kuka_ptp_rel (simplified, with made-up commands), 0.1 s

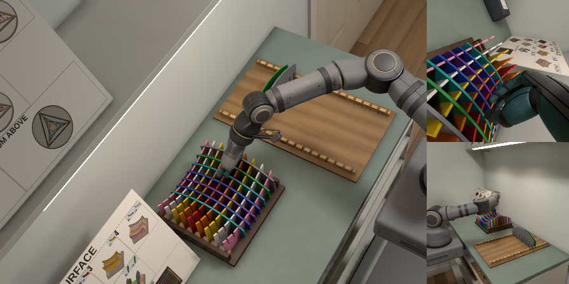R joints 27 80 86 81 -69 50 -47, 564 246 135, 32 -3 -95, 0 100 -3, 13, tips 13 27 105, 18 52 106, 3 52 105. Torso joints 581. Base. Camera 9 821 1453, 40 -39 -83, -82 -55 -14

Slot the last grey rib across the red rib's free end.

PTP_REL {A1 1.80, A2 -1.28, A3 -0.01, A4 1.60, A5 -0.73, A6 -0.62, A7 3.60}
GRIP(12.8)
